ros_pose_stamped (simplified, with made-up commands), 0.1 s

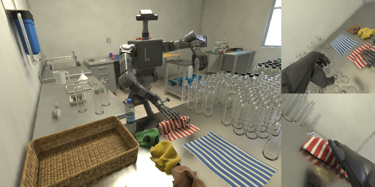R 490 -160 8, 57 -9 -82, 81 -14 57, 30, tips 56 104 74, 27 144 96, 4 153 102, -17 144 98, -39 120 89. L 503 54 363, 0 0 -100, -98 22 0, 45, tips 15 -17 124, 21 -77 125, 4 -77 125, -13 -77 121, -28 -79 110. Base. Camera 1122 -833 604, -77 51 -38, 57 82 -4
right_pose: {position: {x: 0.4901, y: -0.1604, z: 0.0077}, orientation: {x: 0.729, y: 0.614, z: 0.196, w: 0.229}}
right_gripper: {position: 0.0295}
right_thumb: {thumb_x: 0.0555, thumb_y: 0.1040, thumb_z: 0.0742}
right_index: {index_x: 0.0271, index_y: 0.1437, index_z: 0.0965}
right_middle: {middle_x: 0.0045, middle_y: 0.1534, middle_z: 0.1020}
right_ring: {ring_x: -0.0175, ring_y: 0.1445, ring_z: 0.0977}
right_little: {little_x: -0.0391, little_y: 0.1204, little_z: 0.0885}
left_pose: {position: {x: 0.5028, y: 0.0541, z: 0.3627}, orientation: {x: 0.626, y: -0.780, z: 0.001, w: 0.000}}
left_gripper: {position: 0.0453}
left_thumb: {thumb_x: 0.0151, thumb_y: -0.0166, thumb_z: 0.1243}
left_index: {index_x: 0.0211, index_y: -0.0766, index_z: 0.1251}
left_middle: {middle_x: 0.0038, middle_y: -0.0772, middle_z: 0.1251}
left_ring: {ring_x: -0.0127, ring_y: -0.0771, ring_z: 0.1213}
left_little: {little_x: -0.0280, little_y: -0.0793, little_z: 0.1096}
base: {forward: 0.0000, left: 0.0000, turn_left: 0.000}

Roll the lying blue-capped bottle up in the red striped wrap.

right_pose: {position: {x: 0.4897, y: -0.1604, z: 0.0043}, orientation: {x: 0.729, y: 0.614, z: 0.196, w: 0.229}}
right_gripper: {position: 0.0298}
right_thumb: {thumb_x: 0.0551, thumb_y: 0.1038, thumb_z: 0.0742}
right_index: {index_x: 0.0271, index_y: 0.1429, index_z: 0.0972}
right_middle: {middle_x: 0.0045, middle_y: 0.1536, middle_z: 0.1017}
right_ring: {ring_x: -0.0173, ring_y: 0.1442, ring_z: 0.0979}
right_little: {little_x: -0.0396, little_y: 0.1220, little_z: 0.0861}
left_thumb: {thumb_x: 0.0152, thumb_y: -0.0164, thumb_z: 0.1243}
left_index: {index_x: 0.0211, index_y: -0.0767, index_z: 0.1251}
left_middle: {middle_x: 0.0039, middle_y: -0.0773, middle_z: 0.1251}
left_ring: {ring_x: -0.0126, ring_y: -0.0767, ring_z: 0.1213}
left_little: {little_x: -0.0279, little_y: -0.0795, little_z: 0.1096}
base: {forward: 0.0001, left: 0.0000, turn_left: 0.000}
